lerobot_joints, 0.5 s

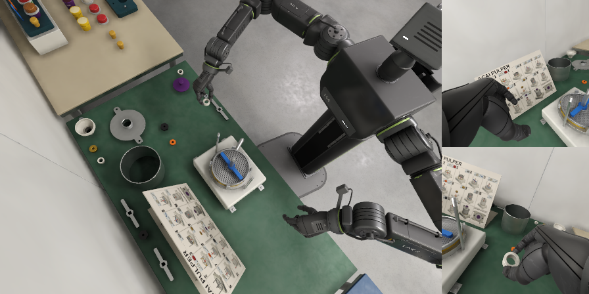R joints 81 76 -90 109 87 -40 33, 515 -275 979, -5 40 -91, 99 12 -1, 12, tips 13 22 104, 13 56 105, 6 38 53, -8 34 48, -18 34 44. L joints 127 82 -116 128 85 -53 63, 459 238 1103, 3 -45 -89, -100 -6 0, 26, tips 13 -13 105, 13 -66 105, 5 -37 62, -8 -34 55, -18 -33 50. Torso joints 732. Base. Camera 738 203 1844, -21 -30 -93, -91 42 7
{"right_j1.pos": 81.2, "right_j2.pos": 76.4, "right_j3.pos": -89.9, "right_j4.pos": 109.1, "right_j5.pos": 87.5, "right_j6.pos": -40.0, "right_j7.pos": 33.2, "right_grip.pos": 15, "right_thumb_x.pos": 13.4, "right_thumb_y.pos": 22.3, "right_thumb_z.pos": 104.1, "right_index_x.pos": 12.6, "right_index_y.pos": 55.6, "right_index_z.pos": 105.2, "right_middle_x.pos": 5.7, "right_middle_y.pos": 38.0, "right_middle_z.pos": 52.9, "right_ring_x.pos": -8.1, "right_ring_y.pos": 34.0, "right_ring_z.pos": 48.2, "right_little_x.pos": -18.0, "right_little_y.pos": 33.8, "right_little_z.pos": 43.5, "left_j1.pos": 127.1, "left_j2.pos": 82.1, "left_j3.pos": -116.1, "left_j4.pos": 128.4, "left_j5.pos": 84.6, "left_j6.pos": -53.2, "left_j7.pos": 62.7, "left_grip.pos": 33, "left_thumb_x.pos": 12.6, "left_thumb_y.pos": -12.6, "left_thumb_z.pos": 104.8, "left_index_x.pos": 12.6, "left_index_y.pos": -66.0, "left_index_z.pos": 105.4, "left_middle_x.pos": 5.5, "left_middle_y.pos": -36.8, "left_middle_z.pos": 62.2, "left_ring_x.pos": -8.5, "left_ring_y.pos": -33.7, "left_ring_z.pos": 55.3, "left_little_x.pos": -18.1, "left_little_y.pos": -32.9, "left_little_z.pos": 49.9, "t1.pos": 731.9, "forward.pos": 0.0, "left.pos": 0.0, "turn_left.pos": 0.0}

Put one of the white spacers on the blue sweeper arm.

{"right_j1.pos": 91.3, "right_j2.pos": 62.1, "right_j3.pos": -89.9, "right_j4.pos": 119.4, "right_j5.pos": 68.8, "right_j6.pos": -53.1, "right_j7.pos": 70.3, "right_grip.pos": 0, "right_thumb_x.pos": 14.3, "right_thumb_y.pos": 35.3, "right_thumb_z.pos": 100.3, "right_index_x.pos": 14.5, "right_index_y.pos": 42.9, "right_index_z.pos": 101.4, "right_middle_x.pos": 5.7, "right_middle_y.pos": 38.1, "right_middle_z.pos": 52.7, "right_ring_x.pos": -8.1, "right_ring_y.pos": 35.1, "right_ring_z.pos": 47.2, "right_little_x.pos": -17.9, "right_little_y.pos": 34.4, "right_little_z.pos": 42.9, "left_j1.pos": 127.1, "left_j2.pos": 82.1, "left_j3.pos": -116.1, "left_j4.pos": 128.4, "left_j5.pos": 84.7, "left_j6.pos": -53.2, "left_j7.pos": 62.7, "left_grip.pos": 33, "left_thumb_x.pos": 12.4, "left_thumb_y.pos": -12.6, "left_thumb_z.pos": 104.8, "left_index_x.pos": 12.6, "left_index_y.pos": -66.0, "left_index_z.pos": 105.4, "left_middle_x.pos": 5.5, "left_middle_y.pos": -36.8, "left_middle_z.pos": 62.3, "left_ring_x.pos": -8.5, "left_ring_y.pos": -33.8, "left_ring_z.pos": 54.9, "left_little_x.pos": -17.5, "left_little_y.pos": -33.2, "left_little_z.pos": 50.0, "t1.pos": 731.6, "forward.pos": 0.1, "left.pos": 0.2, "turn_left.pos": 0.0}
